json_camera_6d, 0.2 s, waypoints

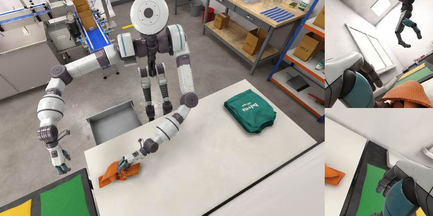R -610 362 1141, 5 59 81, 22 78 -58, 50, tips 21 23 153, 30 93 154, 6 94 154. L -275 418 1212, -56 80 22, 50 12 86, 36, tips 21 -30 153, 29 -86 155, 6 -86 155. Base. Camera 2094, -5 -59 -81
{"right": {"position": [-0.610, 0.362, 1.141], "rotation": [0.974, -0.207, 0.092, 0.221, 0.783, -0.582], "gripper": 0.050, "thumb": [0.021, 0.023, 0.153], "index": [0.030, 0.093, 0.154], "middle": [0.006, 0.094, 0.154]}, "left": {"position": [-0.275, 0.418, 1.212], "rotation": [-0.662, -0.586, 0.467, 0.502, 0.116, 0.857], "gripper": 0.036, "thumb": [0.021, -0.030, 0.153], "index": [0.029, -0.086, 0.155], "middle": [0.006, -0.086, 0.155]}, "base": [0.000, 0.000, 0.000]}

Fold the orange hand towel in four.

{"right": {"position": [-0.610, 0.361, 1.141], "rotation": [0.974, -0.207, 0.092, 0.221, 0.783, -0.582], "gripper": 0.050, "thumb": [0.022, 0.023, 0.153], "index": [0.030, 0.093, 0.154], "middle": [0.006, 0.094, 0.154]}, "left": {"position": [-0.287, 0.419, 1.209], "rotation": [-0.662, -0.586, 0.467, 0.502, 0.116, 0.857], "gripper": 0.036, "thumb": [0.021, -0.030, 0.154], "index": [0.029, -0.086, 0.155], "middle": [0.006, -0.086, 0.155]}, "base": [0.000, 0.000, 0.000]}
